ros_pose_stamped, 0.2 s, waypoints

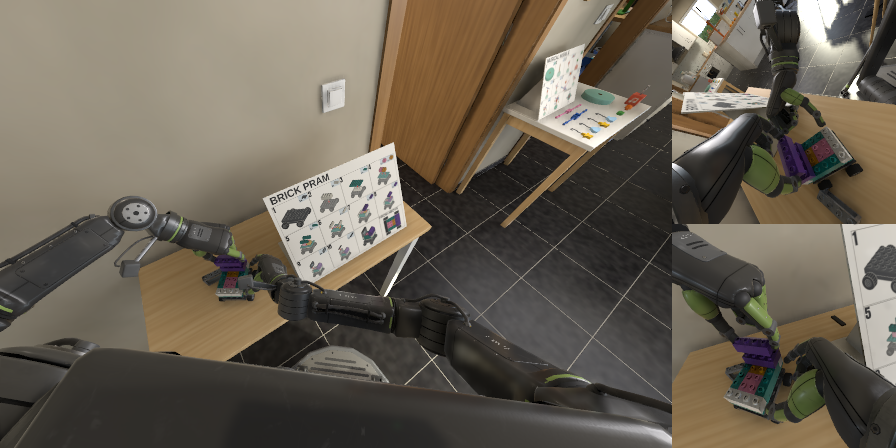R 316 274 835, -9 72 -69, 99 13 1, 46, tips 15 6 124, 15 90 126, 6 43 74, -10 40 66, -21 39 59. L 337 326 892, 10 1 -100, -13 99 0, 38, tips 15 -11 125, 15 -84 125, 7 -45 63, -10 -43 56, -22 -42 50. Base. Camera 94 12 1424, 59 6 -81, 11 -99 0
right_pose: {position: {x: 0.3161, y: 0.2739, z: 0.8354}, orientation: {x: -0.605, y: -0.693, z: -0.261, w: 0.293}}
right_gripper: {position: 0.0456}
right_thumb: {thumb_x: 0.0153, thumb_y: 0.0061, thumb_z: 0.1244}
right_index: {index_x: 0.0153, index_y: 0.0902, index_z: 0.1259}
right_middle: {middle_x: 0.0062, middle_y: 0.0432, middle_z: 0.0737}
right_ring: {ring_x: -0.0100, ring_y: 0.0401, ring_z: 0.0656}
right_little: {little_x: -0.0210, little_y: 0.0389, little_z: 0.0590}
left_pose: {position: {x: 0.3367, y: 0.3260, z: 0.8920}, orientation: {x: -0.064, y: 0.997, z: 0.004, w: 0.048}}
left_gripper: {position: 0.0383}
left_thumb: {thumb_x: 0.0148, thumb_y: -0.0111, thumb_z: 0.1246}
left_index: {index_x: 0.0148, index_y: -0.0840, index_z: 0.1255}
left_middle: {middle_x: 0.0066, middle_y: -0.0447, middle_z: 0.0630}
left_ring: {ring_x: -0.0100, ring_y: -0.0430, ring_z: 0.0559}
left_little: {little_x: -0.0219, little_y: -0.0418, little_z: 0.0504}
base: {forward: 0.0000, left: 0.0000, turn_left: 0.000}

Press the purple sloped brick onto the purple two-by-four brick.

right_pose: {position: {x: 0.3152, y: 0.2740, z: 0.8360}, orientation: {x: -0.603, y: -0.694, z: -0.261, w: 0.294}}
right_gripper: {position: 0.0492}
right_thumb: {thumb_x: 0.0153, thumb_y: 0.0027, thumb_z: 0.1244}
right_index: {index_x: 0.0155, index_y: 0.0917, index_z: 0.1259}
right_middle: {middle_x: 0.0066, middle_y: 0.0432, middle_z: 0.0744}
right_ring: {ring_x: -0.0100, ring_y: 0.0401, ring_z: 0.0666}
right_little: {little_x: -0.0215, little_y: 0.0389, little_z: 0.0601}
left_pose: {position: {x: 0.3372, y: 0.3267, z: 0.8917}, orientation: {x: -0.061, y: 0.997, z: 0.004, w: 0.048}}
left_gripper: {position: 0.0237}
left_thumb: {thumb_x: 0.0157, thumb_y: -0.0279, thumb_z: 0.1230}
left_index: {index_x: 0.0161, index_y: -0.0673, index_z: 0.1241}
left_middle: {middle_x: 0.0066, middle_y: -0.0442, middle_z: 0.0630}
left_ring: {ring_x: -0.0103, ring_y: -0.0424, ring_z: 0.0562}
left_little: {little_x: -0.0211, little_y: -0.0408, little_z: 0.0511}
base: {forward: 0.0002, left: 0.0001, turn_left: 0.000}
